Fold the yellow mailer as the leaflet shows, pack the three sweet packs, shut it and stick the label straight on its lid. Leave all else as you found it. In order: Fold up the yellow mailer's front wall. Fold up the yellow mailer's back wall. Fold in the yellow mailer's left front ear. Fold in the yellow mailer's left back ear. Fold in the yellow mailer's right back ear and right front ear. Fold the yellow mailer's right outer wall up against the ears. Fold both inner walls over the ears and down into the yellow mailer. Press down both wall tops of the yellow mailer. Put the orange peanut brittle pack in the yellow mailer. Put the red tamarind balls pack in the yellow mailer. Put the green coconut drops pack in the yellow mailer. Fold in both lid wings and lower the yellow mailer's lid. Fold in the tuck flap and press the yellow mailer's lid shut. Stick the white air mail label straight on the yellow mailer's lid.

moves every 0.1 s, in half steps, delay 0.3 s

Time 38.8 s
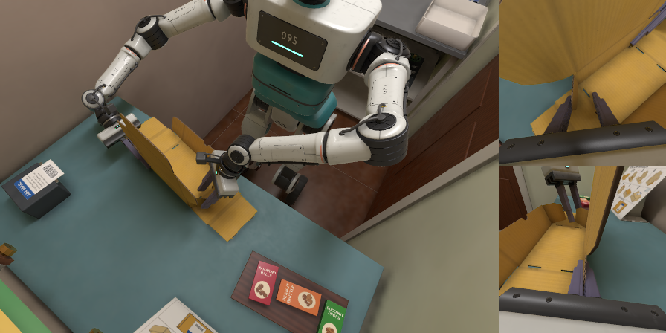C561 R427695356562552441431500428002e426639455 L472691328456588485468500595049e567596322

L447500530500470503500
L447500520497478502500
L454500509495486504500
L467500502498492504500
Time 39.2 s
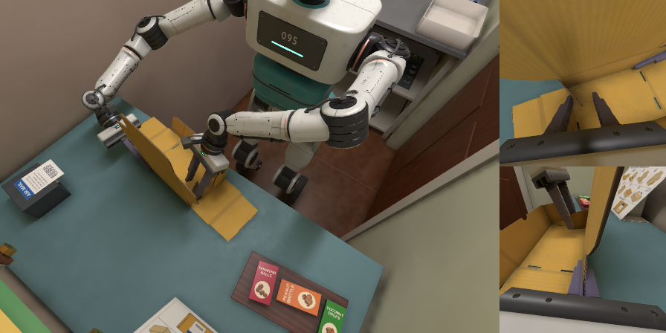C561 R427695356562553442431500427002e426639455 L463691337464588470437500577049e550597332

L480500497498496504500
L492500499
hold
hold
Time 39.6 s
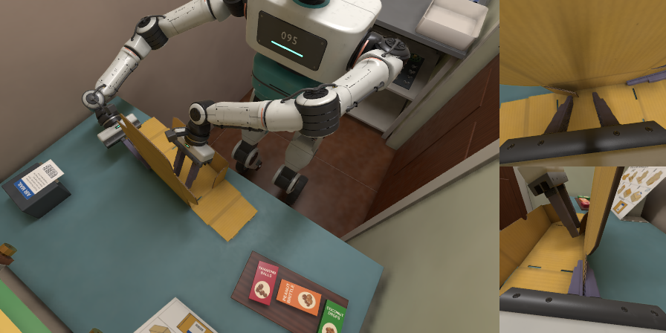C561 R427695356562552441431500428002e426639455 L454691340466587464427500569049e540601340

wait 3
L502498499
hold
L500500500
hold
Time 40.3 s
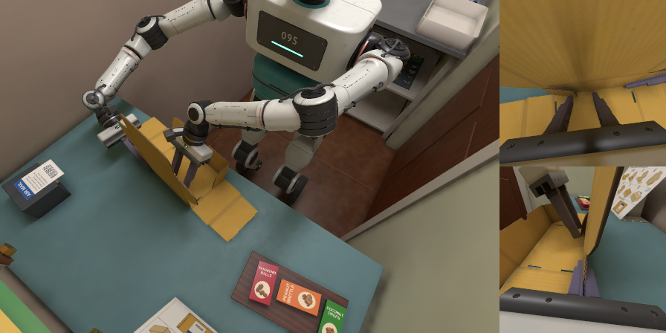C561 R427695356562552441431500428002e426639455 L453691340466586463427500568049e540601340

hold
L515500496502500499518
L531498492503500498500
L551496482
L564494472500500500500
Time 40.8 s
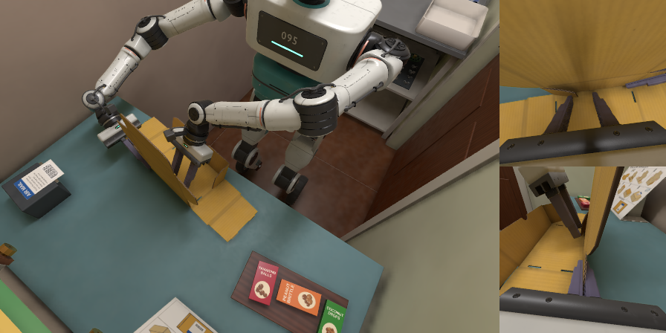C561 R427695356562552441431500428002e426639455 L453691340466587464427500568049e540601340

L566494461495500504500e552472463
L559494458489500508500
L541496474477500520500
L522496493466498531500
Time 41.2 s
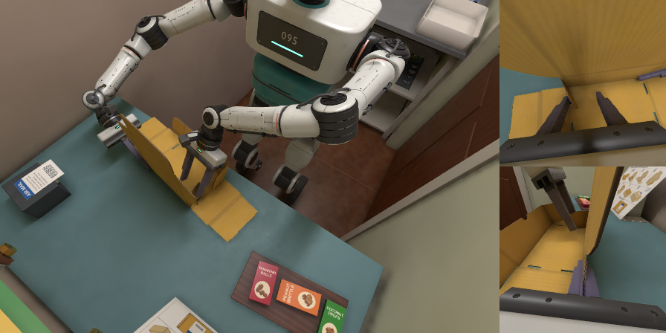C561 R427695356562552441431500428002e426639455 L465689335466587464427500568067e548597333

L509496508462498533500
L500494513466500531460
L497494510480500520460
L498496504493500508460
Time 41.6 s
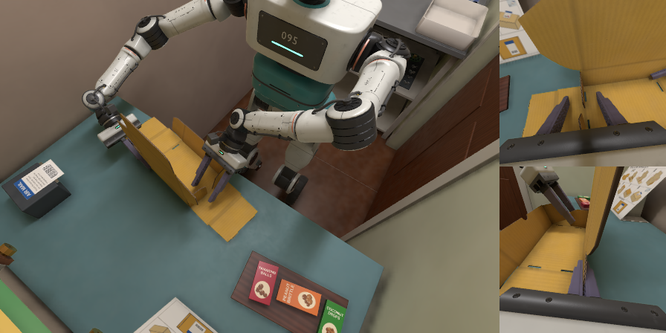C561 R427695356562552441431500428002e426639455 L473689331452571448427500568067e554595329

L499498498498500501460
L500502500500500500460
L500502500500500500475
hold
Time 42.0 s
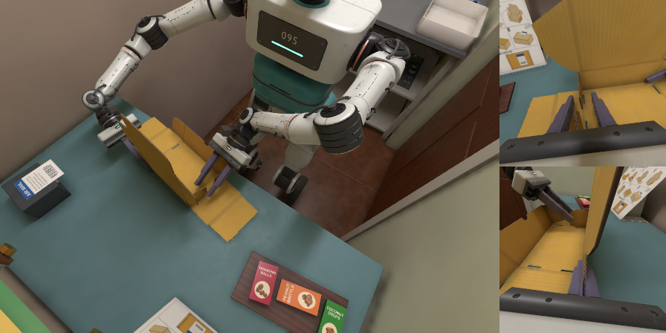C561 R427695356562552441431500428002e426639455 L473687332444557440427500568032e550601330

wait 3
L498500501500500500509
L497502500
L492512493503500498500
L485522486505500494500
L483532480505498494509e490506507
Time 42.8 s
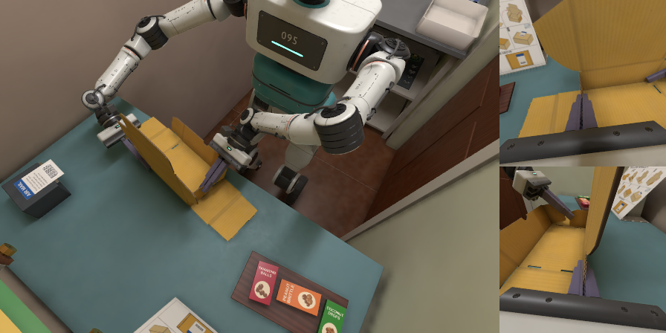C561 R427695356562552441431500428002e426639455 L473688332444557440427500568002e551601330

Re497496500 L482536479505498494500e488514507
L481532482505498494500
L485528484504498495500
L490522490502498496500
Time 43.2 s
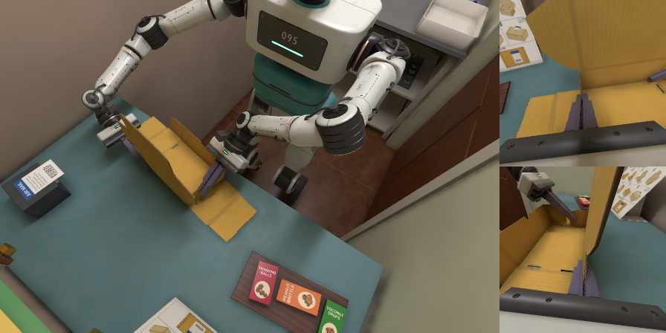C561 R426695356561553441431500428002e426639456 L471691330445561443428499569003e551601330

hold
hold
L499504498500498500490
R506494498 L499496498500500500500
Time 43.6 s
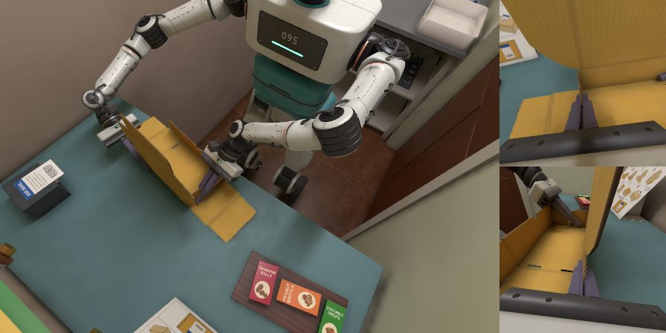C561 R426695356561553441430500428002e426639456 L468696327447566446428499569003e551604330

R507472500 L500474500
R507446502 L500448503e509460498
R508434504 L500434503500502500500e513446500
R507438502499500498540 L500438500
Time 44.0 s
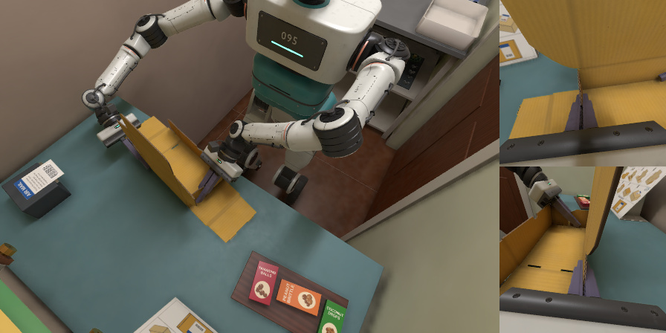C561 R426695356561553441430500428002e426638456 L468695327447566446428499569003e551604330

R506462501500500500540 L498462501
R504484499500498500540
R504498499499498498540
R504500499499498498540
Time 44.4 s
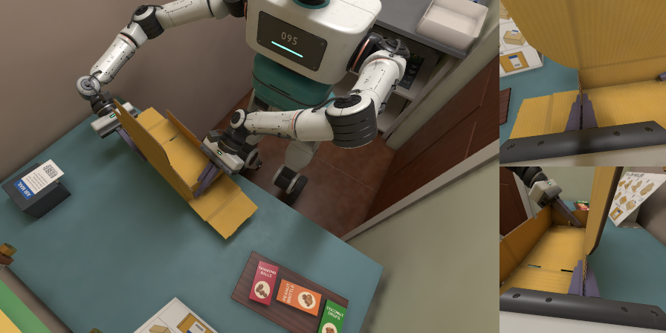C561 R427682357560553440430500429002e424633461 L468683327447566447429499570002e554594329

R500502500500498500540
R499500498500500500528
hold
hold
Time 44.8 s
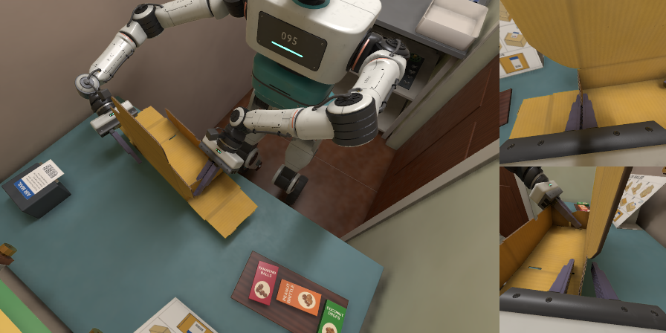C561 R428681357561553441430500428042e423633461 L468682327447566447429499570002e554593330

hold
R501500502500500500540 L502498499
R510498503499498498540 L514498495500498500500
R521492504498496497536 L530500490
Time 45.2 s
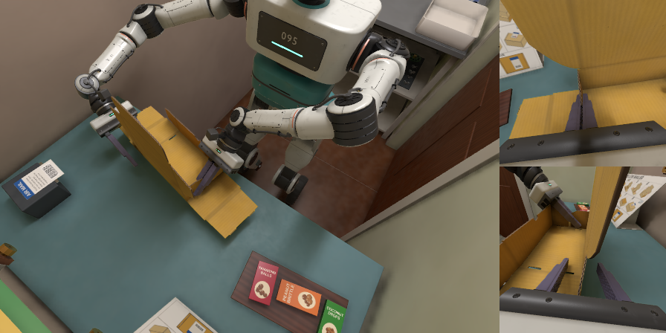C561 R428681357561553441430500428070e423633461 L468682327447566447429499570002e554593330

R535486506496494495500 L550500483500496500500
R546482511495490494500 L565500476500494500500e542488479
R546484518495478494500 L571500474501494502500e547486480
R540490527494464492500 L569500476500492500500
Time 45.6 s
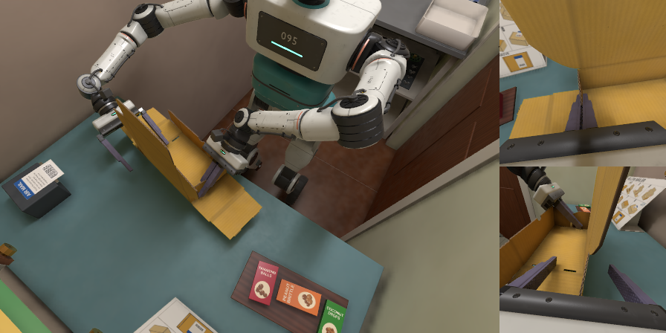C561 R431680357563551441432500427128e423633462 L472682326448566446428500569002e556593328

R527496540494448492500 L554500482
R514500552497442492500 L536500488502496499500
R519500556499458496500 L518500491
R530502553499478498500
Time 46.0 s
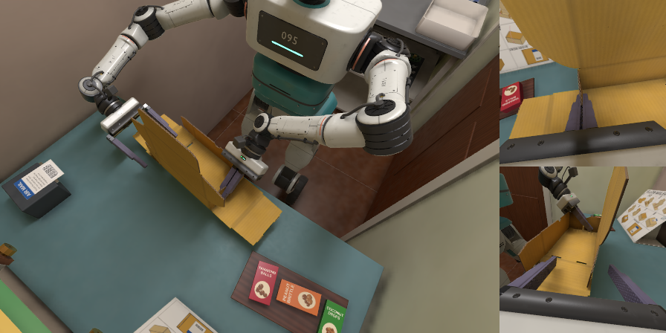C561 R440677362576545454448500414128e424634460 L487682320450566443425500566002e567591323

R534504552
R538504547
R532504533
R523502520 L498500501
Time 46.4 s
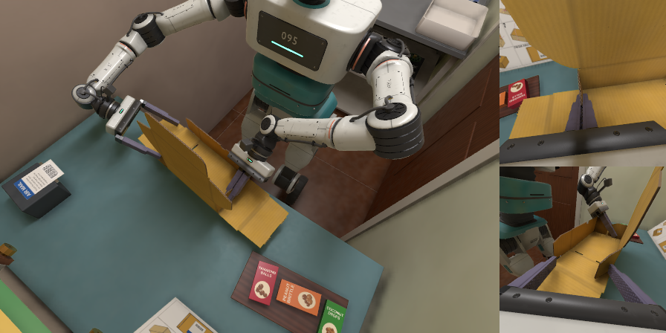C561 R445677374587542475472500404128e425635452 L491682319450566444425500566002e571590322

R517500502502508499500
R513500488502520499468
R514500472500536500500
R512500463500546500500
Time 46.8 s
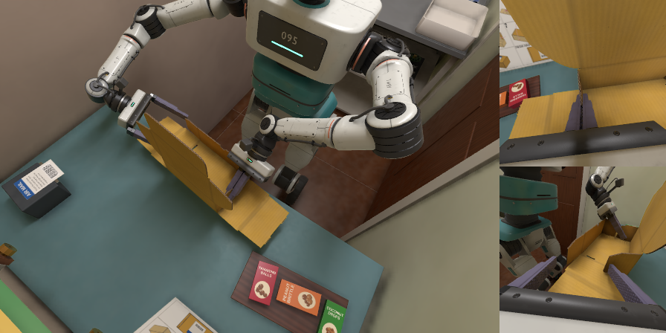C561 R451678380587543474472500404128e424635464 L491682319451566443424500565002e571590322

R492500463499538498500
R472498466499528498500
R471498472500518500500
R481500482498510501500
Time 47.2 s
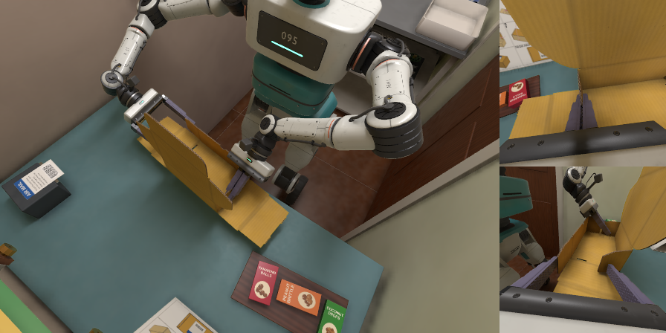C561 R454678374576543452446501416111e425633475 L491682319451566443424500565002e571590322

R490500490498506501500
R496500495
R505500494
R513500490
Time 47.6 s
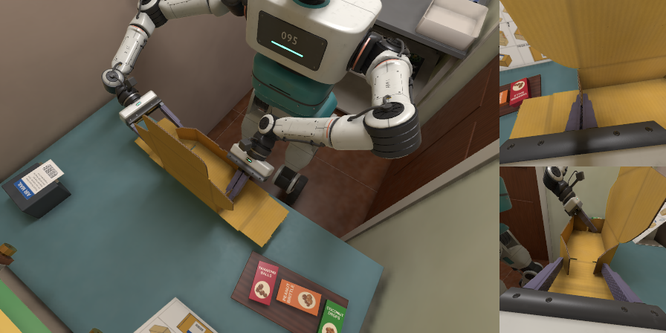C561 R449678369570542443437500423096e425633477 L491682319452566442423500563002e570590322

R526500481e496498485
R536500471
R545498464
R553500460
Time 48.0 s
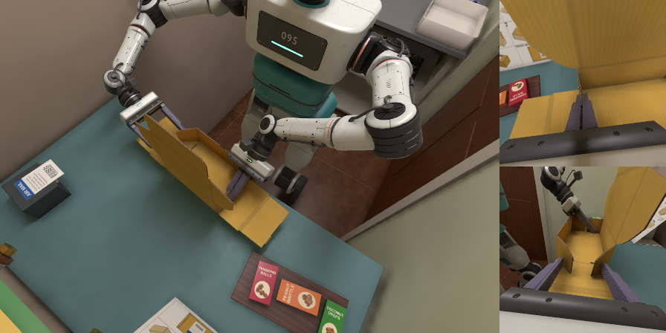C561 R450678367570543442436500423096e425633477 L491682319451566443424499565002e571590322

R556500458
R559498456
R542500466
R526500481
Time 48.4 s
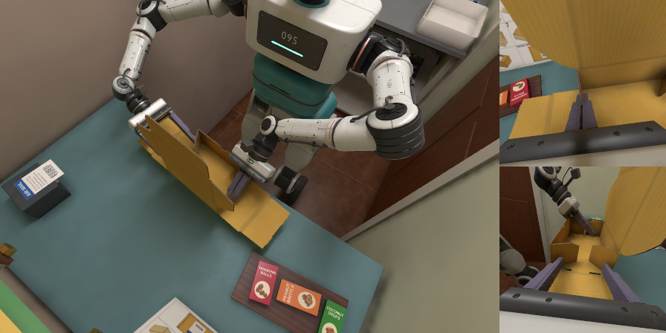C561 R459678360569543442436500423096e425634472 L492682318451566443424500565002e571590322

R511500492
R503500498
hold
R500500500500500500505 L502500499
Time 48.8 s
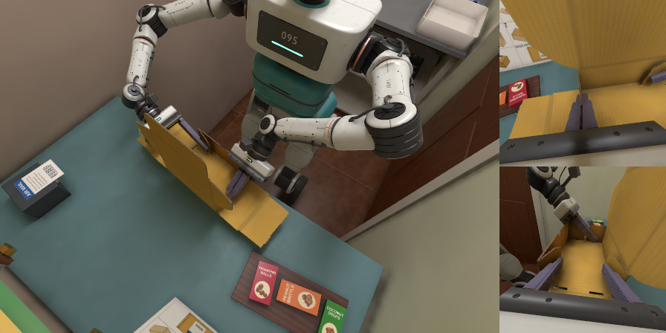C561 R467678354570542442436500423096e425636467 L491682319451566443424500565002e571590322

R493500508 L505500496
R480498517 L512500493
R463498530500498500500 L520498487498498501500e523508490
R450498540500498500469 L525498484e536518485
R442498543500498500500 L530500480501496502500e544516485
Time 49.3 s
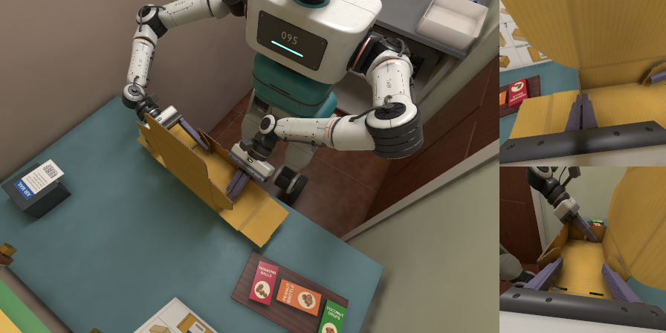C561 R466678354570542442436500423095e425636467 L491682319451566443424499565002e571590322

R438498544502496499500 L531500482e545516486
R429500546 L531500482500498500500e548520487
R423504548500498500500 L527500482500498500500e538516491
R417504553500498500500 L519500486
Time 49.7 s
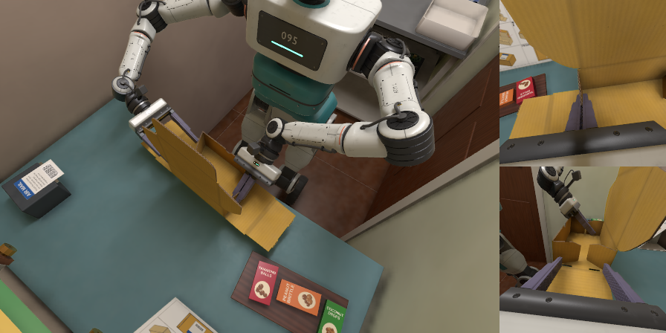C561 R456678362570542443437500422101e425634472 L497682315452566442423499564002e578593319

R415504554 L514500492500498500500
R432504546 L508500497
R454502532
R476500515
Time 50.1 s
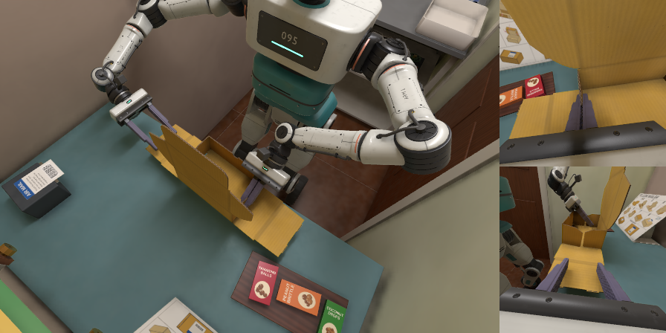C561 R439678373571542444438500421070e424632475 L502682312452566442422499563002e587596317

hold
hold
hold
hold
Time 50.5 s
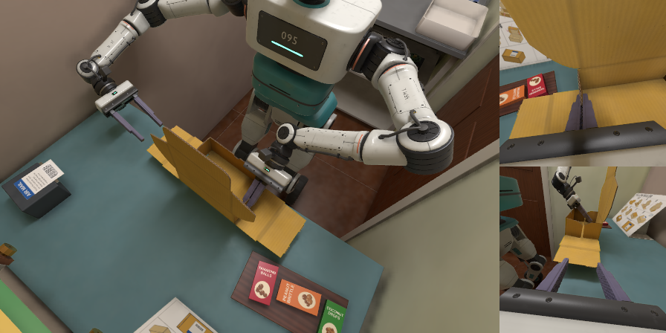C561 R428678380572542444439500421070e424632476 L503682311453566441422500562002e587596317

R500518500
R500538500
R502564499 L500500500
R510576493
R537554472
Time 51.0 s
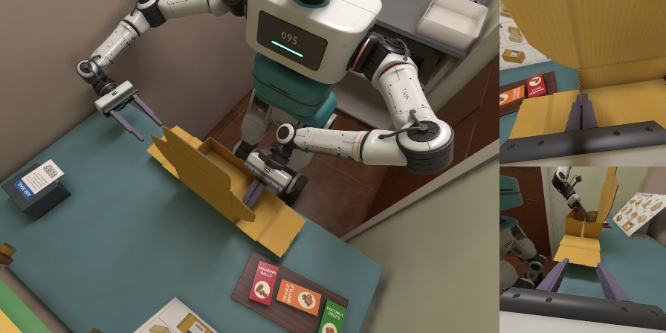C561 R428680380572542444439500421070e424632475 L503682311453566441422500562002e587596317

R566518451e501508492
R583490437e498498494
R586474435e498498491
R570458447e495492494
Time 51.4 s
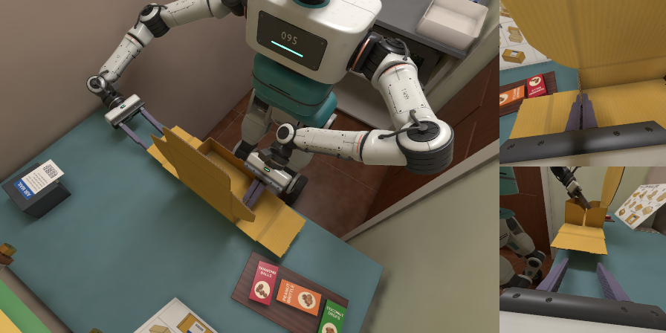C561 R432693377572542445439500421070e426639471 L503682311453566441422500562002e587596317

R554444465503502498500
R540434477515508486500
R537428482526516475500
R534434485541526464500
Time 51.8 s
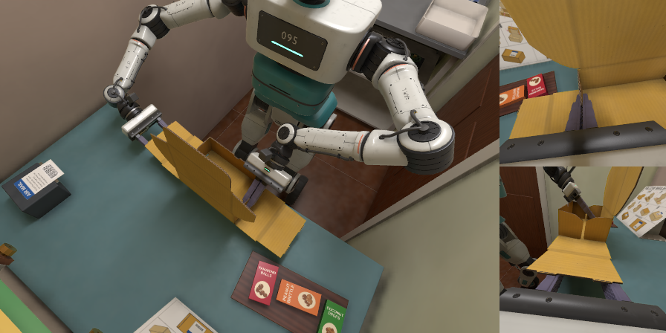C561 R449688364572542445439500421070e426638469 L503682311453566441422499562002e588596317

R535444486550534457500
R525458494555538454500 L495504504495498494500
R516474498557540452500 L486506511495500494500
R502490506559540456500 L476508521494500492500
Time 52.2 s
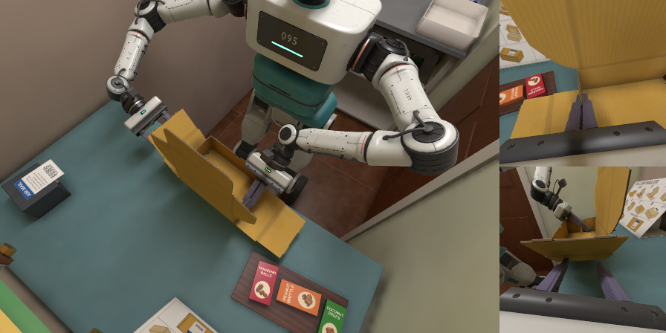C561 R457674360572542445432526431070e424633470 L503682311451566443422497563002e589596317

R491506514560540460500 L466508528491500492500
R480520517556540471500 L458510534490500490500e416506521
R479532518551538484500 L454510539489500488500e410506527
R479540518544534505500e498464514 L454508539489500488500e412510533
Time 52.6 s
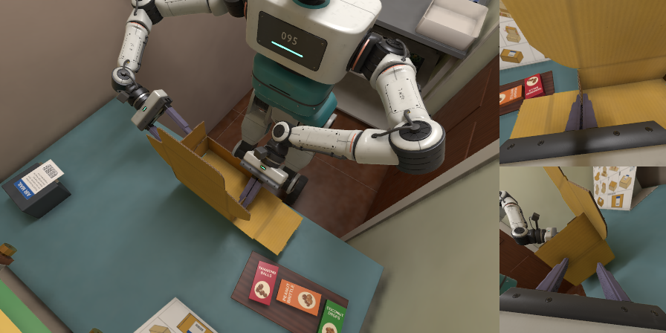C561 R461668360569543442434570473069e423627473 L500683314455566441421501562002e582596318

R480546517538528524500e495460504 L458508537492500489500
R484544512533522540500 L467506530495500494500
R489542506532518549465 L477504520498500497500
R489540498534516552500 L487500510
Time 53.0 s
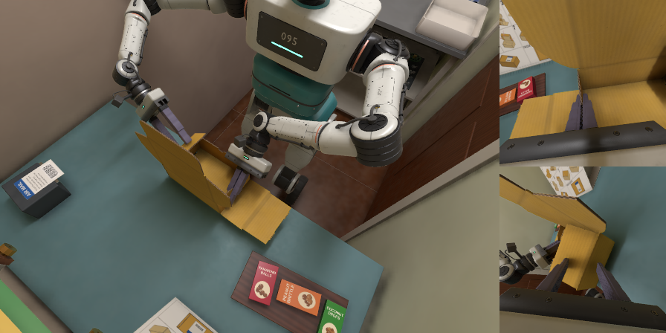C561 R456674364558557442442579520070e422621477 L491685321461565435421512560002e564599323

R484544495537514552500
R481552494531512544500
R483556498524512532500 L500500500503502500500
R490546503514506519500
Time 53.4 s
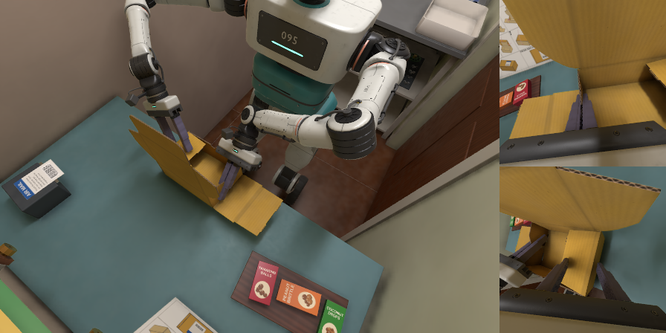C561 R454683366527585454426549546070e420614470 L486686325463565433421517560002e556600327

R486526508507502510466
R490510507
hold
L498498501
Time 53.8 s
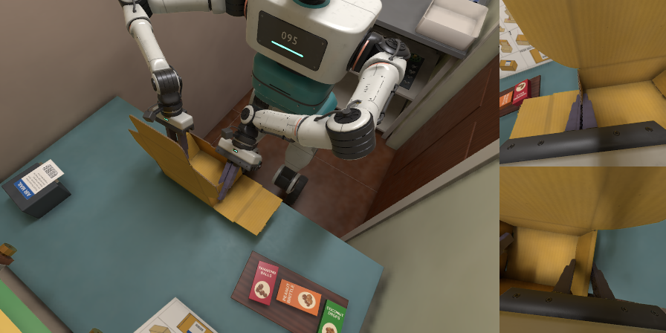C561 R451693365501595469421519558035e420614454 L486686325463565433421517560002e556601327

R503508500501498502500
hold
hold
L500500503502502499528
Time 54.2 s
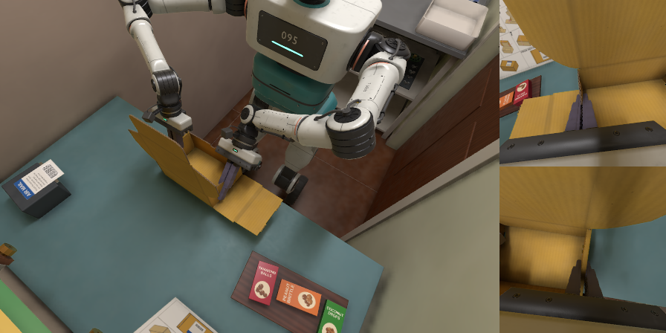C561 R449693366499596470421518559008e420614454 L486686325463564433421517559002e556600327

R501508502
hold
hold
L500500500502500499500
L505490506510498493500
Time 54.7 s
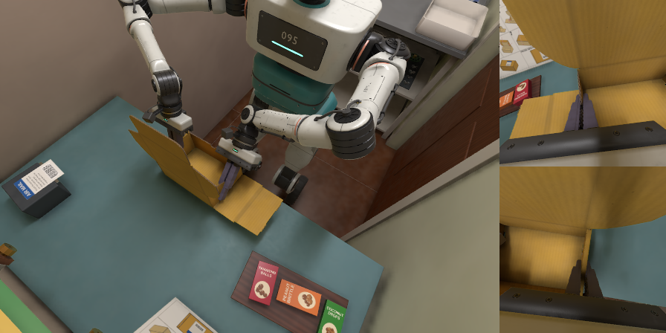C561 R449693366499596471421517559008e420614454 L486686325463565433421517560015e556601327

L509478516519494486500
R500508500499500498500 L517462530532492473500
R498508501 L522448539545492466540
R497508500498500497500 L517436540553500468500
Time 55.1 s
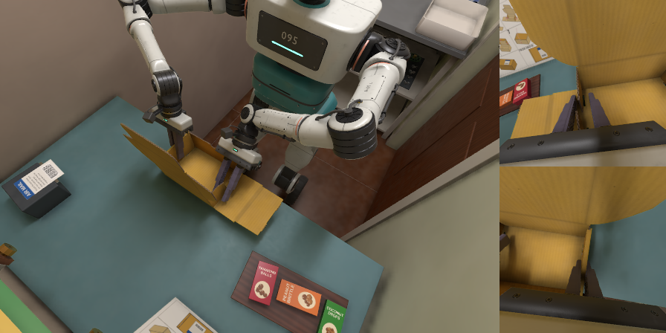C561 R449693366499596471421517559008e420614454 L487685326465568435422517560030e557599327

R494508499498502497500 L508430531555512476500
R492508499498502497500 L505430516552526489500
R490508497496502495500 L506436501546540501500
R490508497496502495500 L513452480532554516500
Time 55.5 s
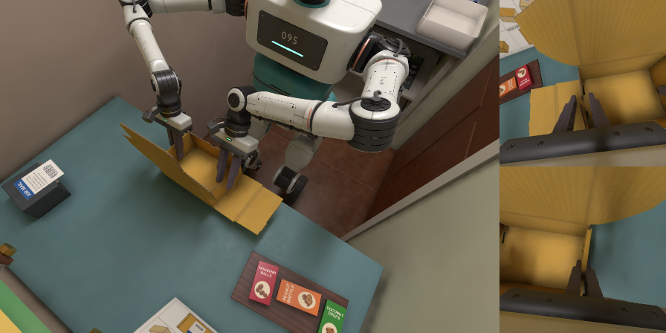C561 R449693366500595470421518559008e420614454 L491674334484590459423515562036e563591325

R490508497496502495500 L520464463521564532500
R489508498498502497500 L525470454516570538500
R489508498498502497500 L526472448514570539500
R490508497498502497500 L528478447513570540500
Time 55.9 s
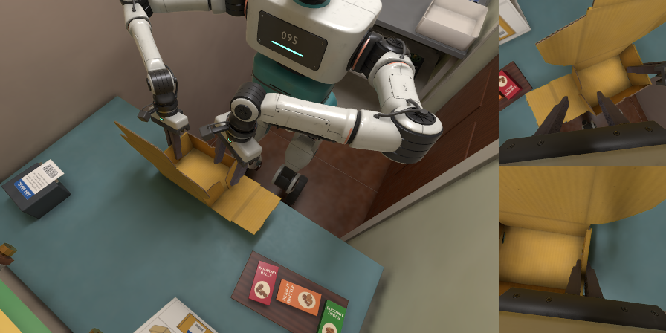C561 R447693366503595467423523559008e420615457 L492660334478597495445492583070e580592319

R490508497498502497500 L533486448510568543500
L545506444501562544500
R494508499499502498500 L556526438492554546500
L565542436489546548500
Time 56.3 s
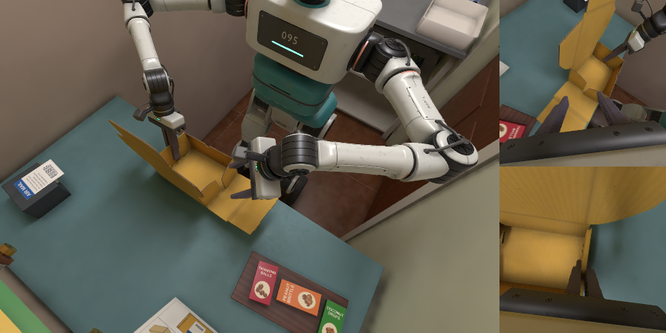C561 R446693365505594465424526560008e420615459 L498654323455586525499472596070e603605316

L567548440486540548500
L552540453488532537500
L534528469491522524500
L514514485495512514500
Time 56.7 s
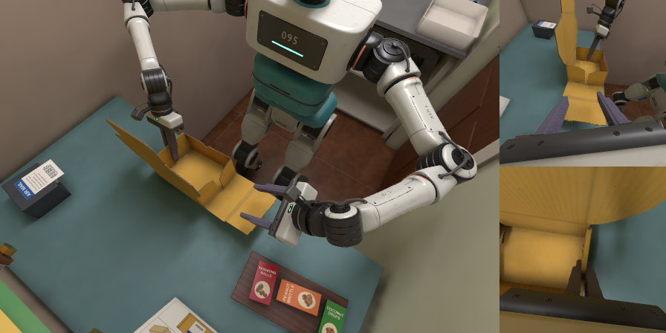C561 R445693365506593464425528560008e420615459 L511658310442568544546483587070e614618318

hold
hold
hold
hold
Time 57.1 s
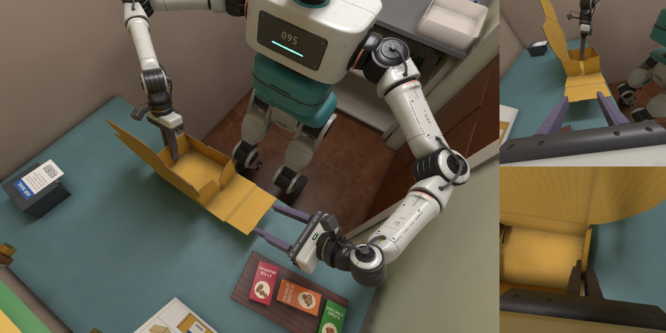C561 R445693365506593464425528560008e420615459 L519664302436558551562500578070e617624320

hold
hold
L498502501
hold
hold
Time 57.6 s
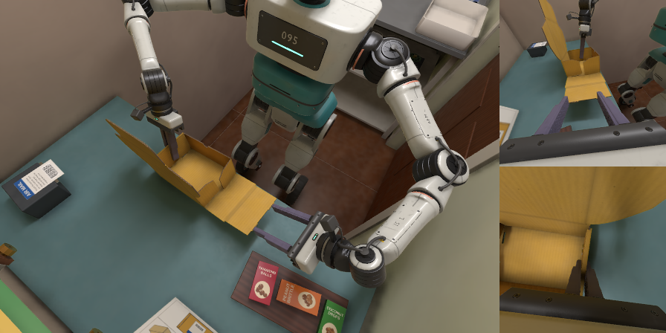C561 R445693365506593464425528560008e420615459 L519664302437558551563500578070e617624319

hold
L502518496
L507538492e497506500
L510562490
L507574492
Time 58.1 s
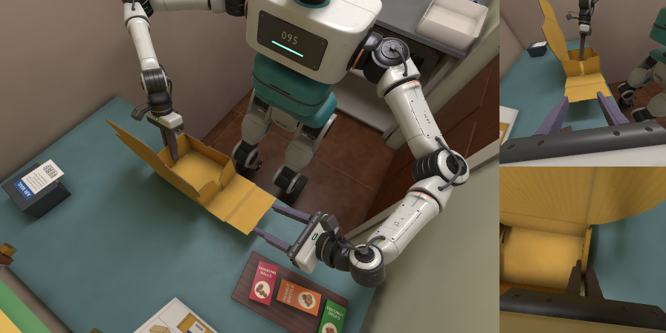C561 R445693365506593464425528560008e420615459 L519664302437558551563500578070e617624320

L476564518
L442540546
L419520566
L413506571499498498500
